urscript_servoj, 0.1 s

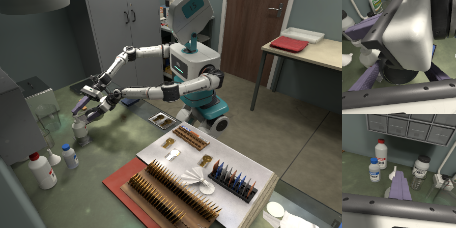R joints 93 18 -104 62 43 -18 60, 798 -21 185, 84 43 -33, 45 -89 1, 0. L joints 98 13 -109 68 83 -29 27, 700 -59 109, 59 -50 -64, -64 -77 1, 104. Torso joints 248. Base. Camera 787 1162 942, -35 -71 -60, -89 46 -3
servoj([1.6298, 0.3178, -1.8079, 1.0888, 0.7445, -0.3215, 1.0442]) # right
rq_move(255) # right
servoj([1.7046, 0.2205, -1.9067, 1.1913, 1.4539, -0.5004, 0.4665]) # left
rq_move(47) # left
set_torso([0.248])
set_base([0.000, 0.000, 0.0000])

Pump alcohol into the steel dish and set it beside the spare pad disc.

servoj([1.5857, 0.3062, -1.7864, 1.0724, 0.6944, -0.3311, 1.0624]) # right
servoj([1.7143, 0.2104, -1.9211, 1.1827, 1.4695, -0.5012, 0.4657]) # left
rq_move(67) # left
set_torso([0.247])
set_base([0.000, 0.000, -0.0003])
